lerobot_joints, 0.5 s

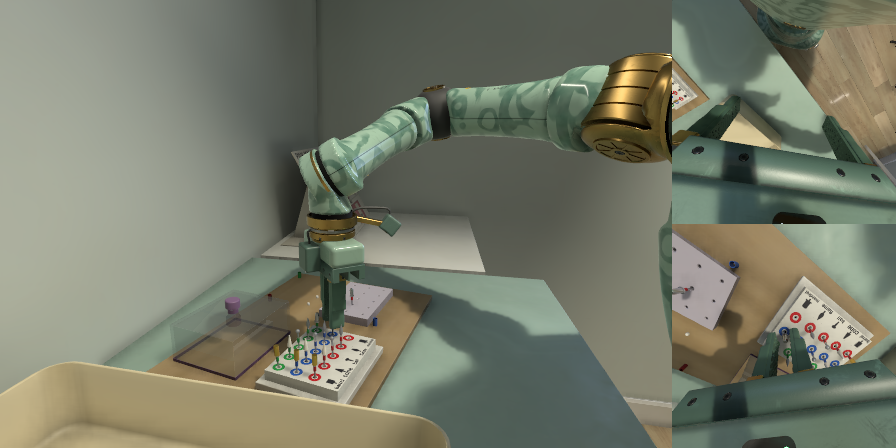R joints -50 95 46 115 111 -88 56, 398 -437 65, 0 0 -100, 0 100 0, 17. L joints 134 13 -81 119 -89 107 -106, 285 1 319, 0 0 -100, 0 100 0, 110. Torso joints 252. Base. Camera 611 65 335, -39 -89 -24, -92 40 0
{"right_j1.pos": -50.4, "right_j2.pos": 95.2, "right_j3.pos": 45.5, "right_j4.pos": 115.2, "right_j5.pos": 111.1, "right_j6.pos": -88.1, "right_j7.pos": 56.0, "right_grip.pos": 15, "left_j1.pos": 133.8, "left_j2.pos": 12.9, "left_j3.pos": -81.0, "left_j4.pos": 118.8, "left_j5.pos": -88.6, "left_j6.pos": 106.8, "left_j7.pos": -106.0, "left_grip.pos": 100, "t1.pos": 251.7, "forward.pos": 0.0, "left.pos": 0.0, "turn_left.pos": 0.0}

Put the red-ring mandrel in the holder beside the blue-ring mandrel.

{"right_j1.pos": -45.8, "right_j2.pos": 90.7, "right_j3.pos": 47.1, "right_j4.pos": 116.6, "right_j5.pos": 115.3, "right_j6.pos": -96.8, "right_j7.pos": 57.0, "right_grip.pos": 15, "left_j1.pos": 133.8, "left_j2.pos": 12.8, "left_j3.pos": -80.9, "left_j4.pos": 118.8, "left_j5.pos": -88.5, "left_j6.pos": 106.8, "left_j7.pos": -106.0, "left_grip.pos": 100, "t1.pos": 251.7, "forward.pos": 0.0, "left.pos": 0.1, "turn_left.pos": 0.0}
